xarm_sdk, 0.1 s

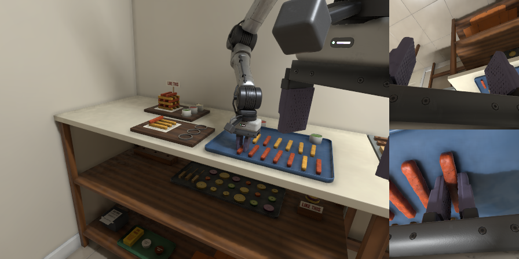R 201 -219 19, 0 0 -100, 55 -83 -1, 13. L 461 229 265, 0 0 -100, 0 -100 0, 94. Base. Camera 680 353 346, -42 -84 -35, -90 44 4
right.set_servo_cartesian([200.6, -219.1, 18.5, -179.7, 0.0, 33.6])
right.set_gripper_position(121)
left.set_servo_cartesian([460.7, 229.2, 265.4, -180.0, 0.0, 0.0])
left.set_gripper_position(850)
base.move(0.0, 0.0, 0.0)

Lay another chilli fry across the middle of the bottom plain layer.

right.set_servo_cartesian([201.6, -220.4, 32.5, -179.7, 0.0, 33.5])
right.set_gripper_position(93)
base.move(0.0, 0.1, 0.0)
